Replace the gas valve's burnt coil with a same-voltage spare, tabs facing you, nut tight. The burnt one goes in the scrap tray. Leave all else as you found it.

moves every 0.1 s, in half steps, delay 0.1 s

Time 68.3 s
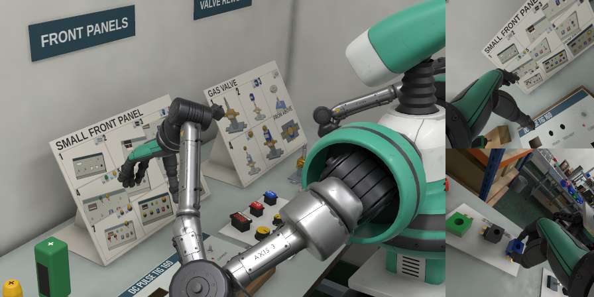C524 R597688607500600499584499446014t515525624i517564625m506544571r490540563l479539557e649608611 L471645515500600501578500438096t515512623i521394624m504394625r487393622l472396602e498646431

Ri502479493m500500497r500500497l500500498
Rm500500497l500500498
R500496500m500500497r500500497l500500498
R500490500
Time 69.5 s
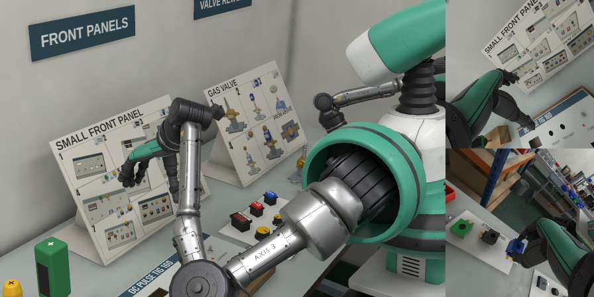C524 R596677608500600500589500455014t515526624i516565625m507545562r490542556l478542551e650606610 L471645515500600501578500438096t515512623i521394624m504394625r487393622l472396602e498646431

R468466532500404500500
R468464532500400500500
R470466533500400500500
R470466533500400500500e517488496
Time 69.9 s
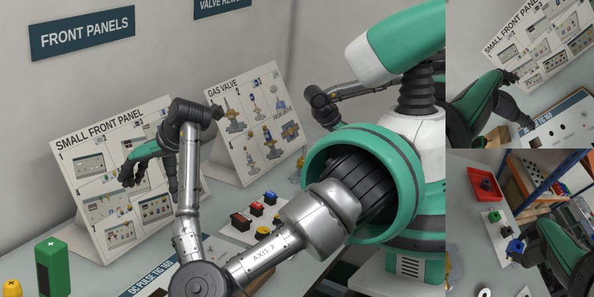C524 R590671615500600499598500518014t515526624i516565625m507545562r490543556l478542551e645603612 L470645515500600501578500438096t515512623i521394624m504394625r487393622l472396602e498646431

R470464533500398500500e532494490
R468464534501398502500e547506484
R470466533501398502500e561520479
R470466533501398502500
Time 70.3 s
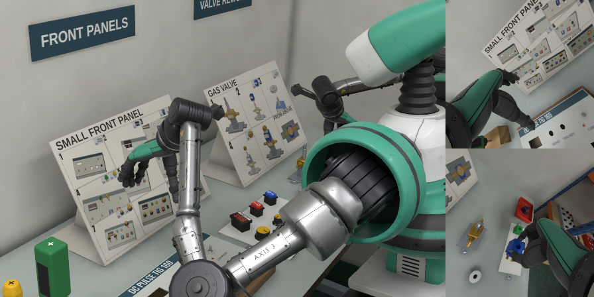C524 R584664622500600499562501579014t515526624i516565625m507545562r490543556l478542551e651602610 L471645515500600501578500438096t515512623i521394624m504394625r487393622l472396602e498646431

R468470534499398503500
R466480536499400503500
R466486538499400503500
R464496540499400503500
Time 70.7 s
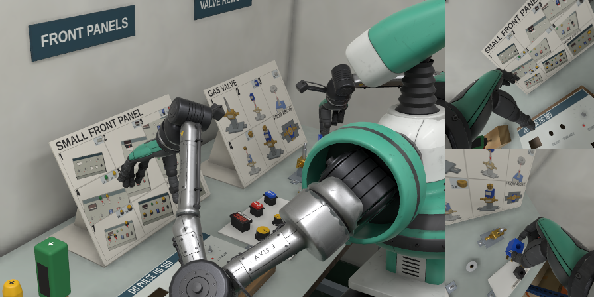C524 R576658630501600498485502599014t515526624i516565625m507545562r490543556l478542551e667609602 L471645515500600501578500438096t515512623i521394624m504394625r487393622l472396602e498646431

R464502540501404504500
R469504536501416504500
R476504532501432504500
R482502523501450504500
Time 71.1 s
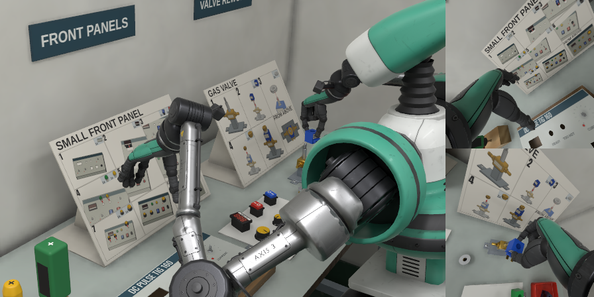C524 R570658636502600499433502574014t515526624i515565625m507545562r490543556l478542551e669611600 L471645515500600501578500438096t515512623i521394624m504394625r487393622l472396602e498646431

R487502514501468504500
R495500506499486503500
Rt503521494
hold
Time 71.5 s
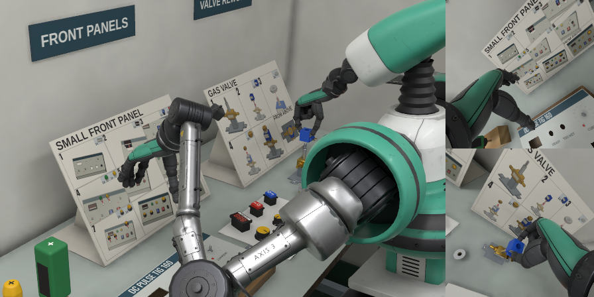C524 R567658640500600499416500554014t515526624i515565625m507545562r490543556l478542551e668610601 L471645515500600501578500438096t515512623i521394624m504394625r487393622l472396602e498646431

hold
R502510499
R502522499
R501530497500502500500
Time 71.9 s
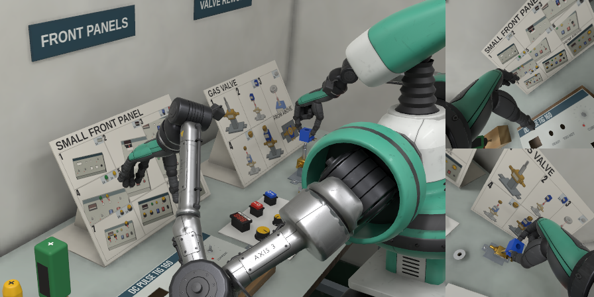C524 R567660640500600499416500555014t516526624i516565625m507545562r490543556l478542551e669611601 L471645515500600501578500438096t515512623i521394624m504394625r487393622l472396602e498646431

R499530498
R500530500500502500500
R500530500
R500530500500502500500
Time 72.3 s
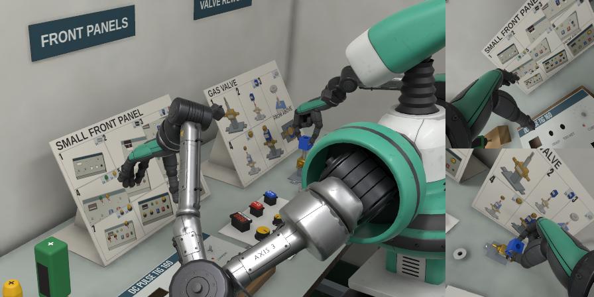C524 R567665639500600499417500556014t516526624i516565625m507545562r490543556l478542551e668611601 L471645515500600501578500438096t515512623i521394624m504394625r487393622l472396602e498646431

R501528497500502500500
R502526499500502500500
R501524497500502500500
R502516499
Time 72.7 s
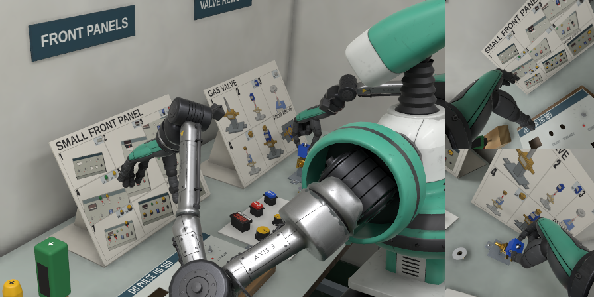C524 R567672639500600499418500557014t516526624i515565625m507545562r490543556l478542551e667611602 L471645515500600501578500438096t515512623i521394624m504394625r487393622l472396602e498646431

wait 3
Rt501511497i501489497
Rt500501500i500500501
Rt500499500i500501500
Rt500499500i500502500
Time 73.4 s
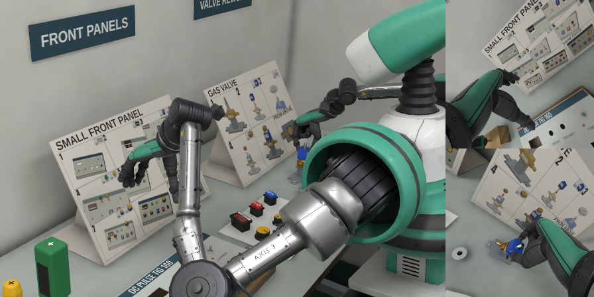C524 R567673639500600499418500557015t516525624i515565626m507545562r490543556l478542551e667611602 L471645515500600501578500438096t515512623i521394624m504394625r487393622l472396602e498646431

R500494500t500498500i500501499
R500486500t500497500i500502500
R500474500t500492500i500510500m500499504r500500503l500499503
R500470500t500490500i500513500m500499506r500499504
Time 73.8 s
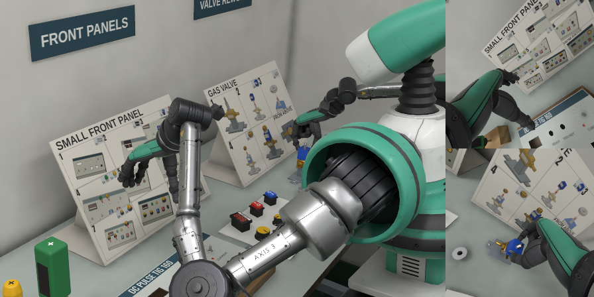C524 R567672639500600499418501557019t515522624i515568625m507545562r490543556l478542551e667611602 L471645515500600501578500438096t515512623i521394624m504394625r487393622l472396602e498646431

R500466500t500493500m500500507r500497504l501498506
R499466496m500500506r500498505
R497472471i500501500m500500506r500499505l500500503
R493484441501498502500r500500504l500500502
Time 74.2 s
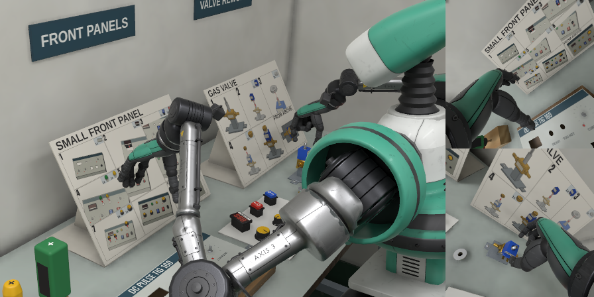C524 R567666639500600499418500557033t515514624i515580626m507544570r490540561l479540556e668611601 L471645515500600501578500438096t515512623i521394624m504394625r487393622l472396602e498646431

R491504414l500500502
R492526404501498502500r500500502
R493552412
R493572430499496503500
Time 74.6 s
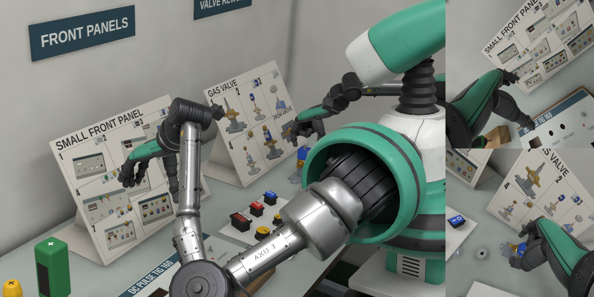C524 R565667621499600500417499556033t515513624i515580626m507544574r490540566l479540559e671612599 L471645515500600501578500438096t515512623i521394624m504394625r487393622l472396602e498646431

R496576452
R498568470
R500550483500498500500
R500534490
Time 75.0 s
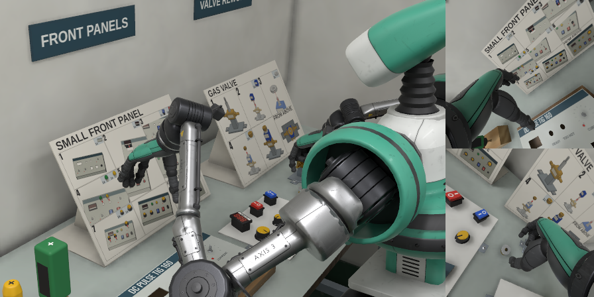C524 R564681613498600500417498555033t515513624i515580626m507544574r490540566l479540559e669612601 L471645515500600501578500438096t515512623i521394624m504394625r487393622l472396602e498646431

R499518496
hold
hold
hold
